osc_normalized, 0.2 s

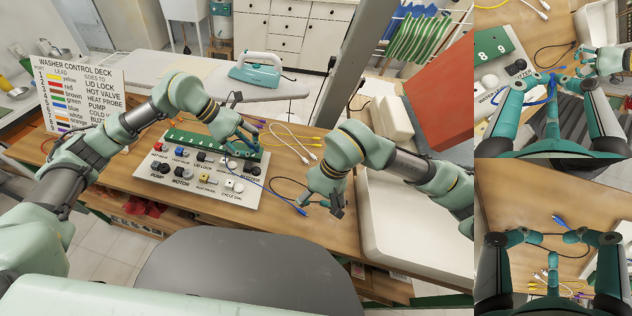R 380 -179 900, -1 0 -100, 45 89 -1, 34, tips 0 -25 132, 22 12 133, -21 13 132. L 472 8 1000, 0 -71 -71, 0 -71 71, 7, tips 0 11 146, 11 -7 146, -8 -6 145. Base. Camera 102 9 1408, 62 7 -78, 12 -99 0

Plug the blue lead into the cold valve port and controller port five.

[-0.058, 0.001, -0.172, 0.002, -0.011, -0.131, 0.56, 0.000, 0.018, -0.003, -0.012, -0.005, -0.002, 0.010, -0.007, -0.006, 0.000, 0.000, 0.000, 0.000, 0.000, 0.000, 0.70, 0.000, 0.000, 0.000, 0.000, 0.000, 0.000, 0.000, 0.000, 0.000, 0.000, 0.000, 0.000]
